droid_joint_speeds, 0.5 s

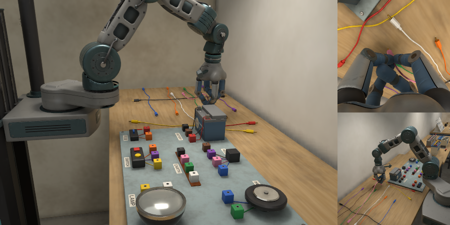R joints 35 -47 27 99 -10 53 -73, 588 24 923, -1 10 -99, -4 99 10, 0, tips 0 -11 153, 10 0 156, 0 -23 109, -10 0 156. Torso joints 594. Base. Camera 250 -1026 1247, 16 93 -32, 99 -17 1

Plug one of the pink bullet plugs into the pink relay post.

[0.01, -0.01, -0.08, 0.02, 0.01, 0.07, 0.01, 1.00, 0.000, -0.005, 0.006, 0.005, 0.000, 0.012, 0.000, 0.000, 0.000, -0.006, 0.000, 0.014, 0.000, 0.000, 0.000, 0.000]
